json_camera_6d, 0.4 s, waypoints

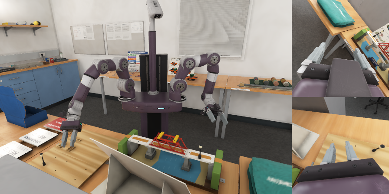R -397 242 891, 1 87 -50, -100 3 3, 34. L 466 154 1108, 12 69 -71, -91 -21 -36, 94. Base. Camera 651, -3 -94 -35
{"right": {"position": [-0.397, 0.242, 0.891], "rotation": [-0.038, -0.497, -0.867, -0.999, 0.028, 0.027], "gripper": 0.034}, "left": {"position": [0.466, 0.154, 1.108], "rotation": [0.403, -0.688, -0.604, -0.908, -0.215, -0.361], "gripper": 0.094}, "base": [0.000, 0.000, 0.000]}

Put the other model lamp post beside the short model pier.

{"right": {"position": [-0.546, 0.263, 0.919], "rotation": [-0.092, -0.574, -0.813, -0.992, -0.015, 0.124], "gripper": 0.034}, "left": {"position": [0.465, 0.154, 1.108], "rotation": [0.403, -0.688, -0.604, -0.908, -0.214, -0.361], "gripper": 0.094}, "base": [0.000, 0.000, 0.000]}
